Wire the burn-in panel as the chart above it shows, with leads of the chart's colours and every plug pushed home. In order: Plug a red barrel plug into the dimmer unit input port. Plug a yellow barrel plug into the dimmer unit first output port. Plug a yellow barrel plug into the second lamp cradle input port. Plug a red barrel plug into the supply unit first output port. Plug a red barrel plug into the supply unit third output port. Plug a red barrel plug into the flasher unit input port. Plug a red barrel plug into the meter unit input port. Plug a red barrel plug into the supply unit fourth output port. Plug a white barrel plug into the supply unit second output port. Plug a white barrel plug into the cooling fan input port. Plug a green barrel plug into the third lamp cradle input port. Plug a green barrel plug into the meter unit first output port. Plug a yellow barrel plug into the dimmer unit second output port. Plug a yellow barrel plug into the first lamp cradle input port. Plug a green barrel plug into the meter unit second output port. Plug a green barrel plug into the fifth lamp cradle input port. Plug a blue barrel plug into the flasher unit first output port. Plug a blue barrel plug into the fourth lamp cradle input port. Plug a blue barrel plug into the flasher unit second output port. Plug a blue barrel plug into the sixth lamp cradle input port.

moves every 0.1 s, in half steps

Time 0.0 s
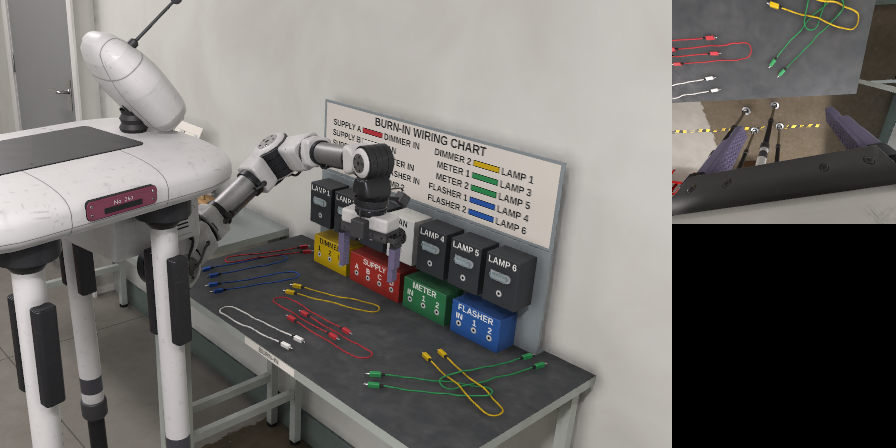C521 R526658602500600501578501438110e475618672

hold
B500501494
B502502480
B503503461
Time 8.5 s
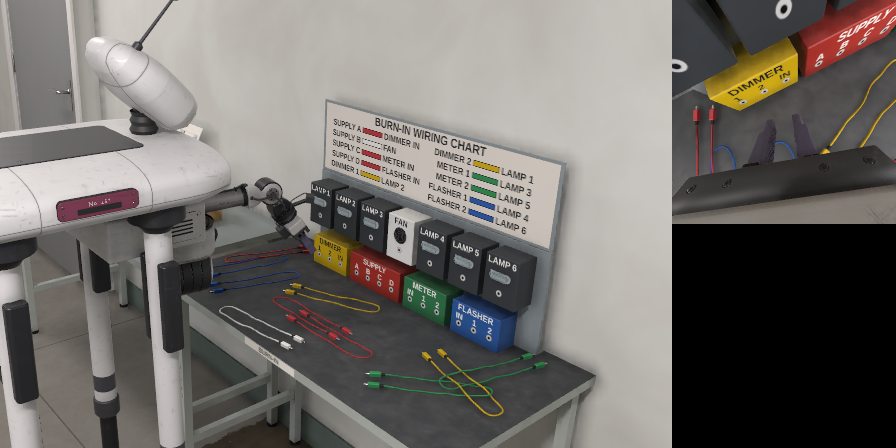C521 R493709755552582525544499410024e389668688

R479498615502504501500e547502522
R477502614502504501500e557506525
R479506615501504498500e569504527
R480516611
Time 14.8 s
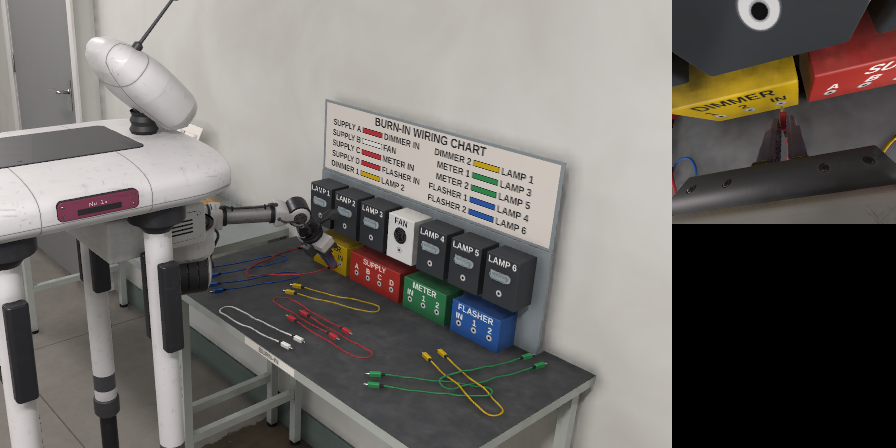C521 R510721754543581539566500425010e403671694

R523500519
R524500521
R523500519
R517500514
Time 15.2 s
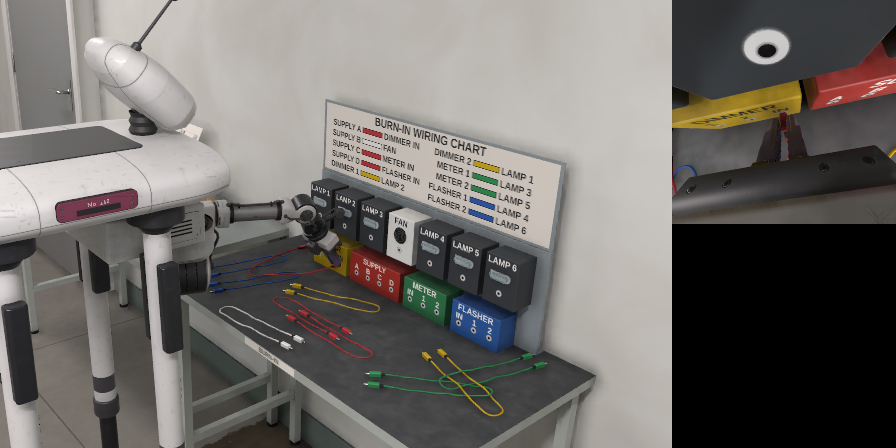C521 R512721756542583537566500425010e407669695

R512500510
R506500505
hold
hold
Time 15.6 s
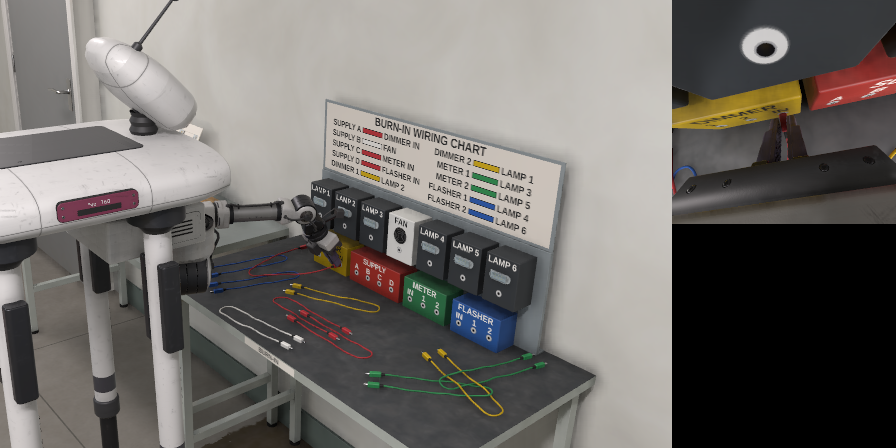C521 R512721756542582538566500425010e407670695

R500500500500500500500
hold
hold
hold
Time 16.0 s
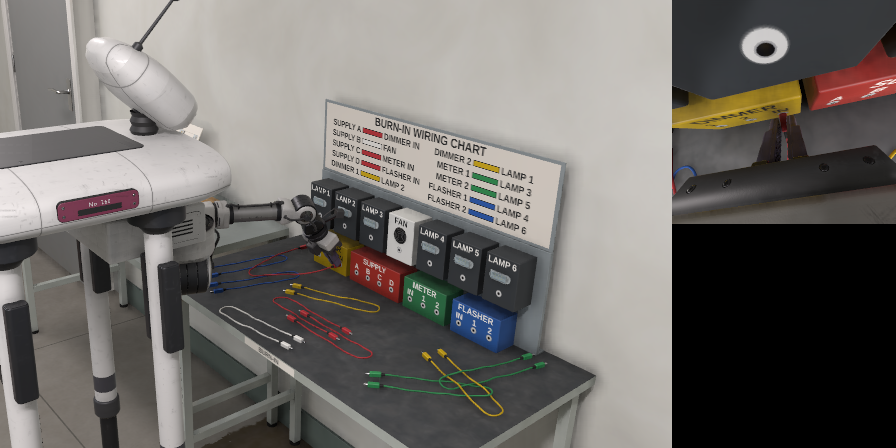C521 R512721756542582538566500425010e407670695

R502500501500500500515
hold
hold
R500500500
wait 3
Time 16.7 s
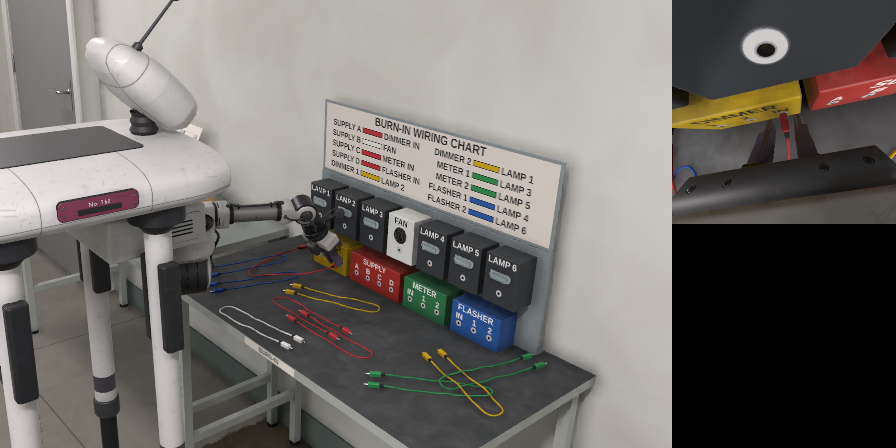C521 R512721756542582538566500425025e407670695

hold
hold
R491490492501500498500
R479474482
R457462464501500498500
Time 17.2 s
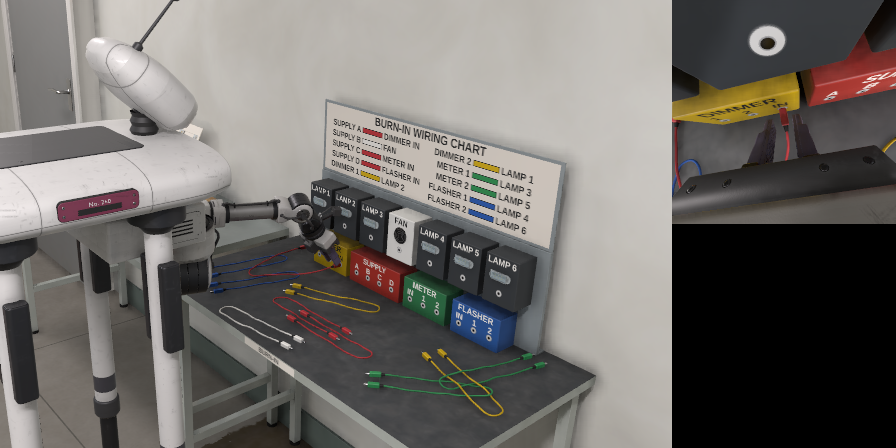C521 R510718754543582539566500425025e404669694

R437458447e425480474
R421462436500492500500e410474464
R413466432500482500500e410472458
R425478450500466500500
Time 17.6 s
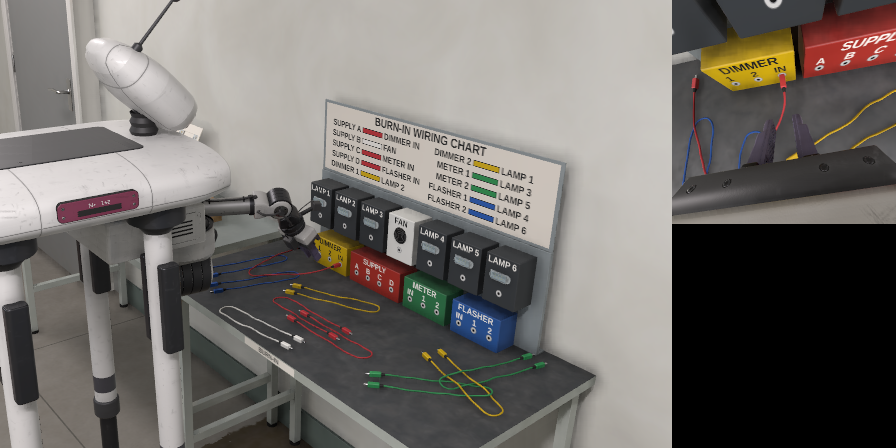C521 R494710741540581542572500431025e388665688

R447488479500448500500
R469496503499434502500
R479500509499430502500
R485500511500430500500e555488528
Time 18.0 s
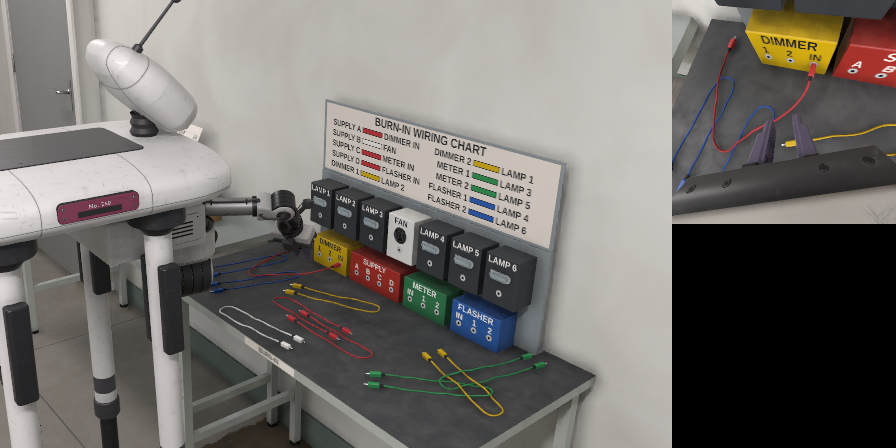C521 R488709741518582555595500468025e388663688

R491500511500430500500e562486529
R494498508500430500500e569488530
R494502500502430501500e573500528
R495496496502430501500
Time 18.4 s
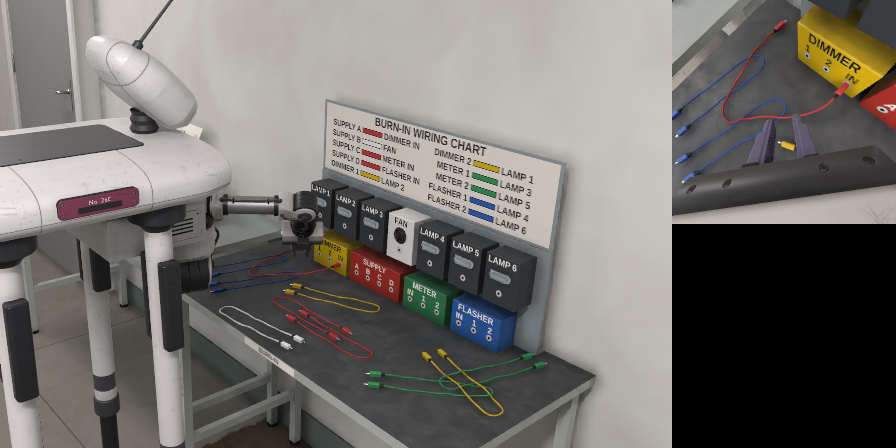C521 R486709742491581557599500516025e401660694

R495502488502430501500e574492521
R500500484500430500500e575462516
R504500480500432500500e582440512
R508502475500432500500e584432506
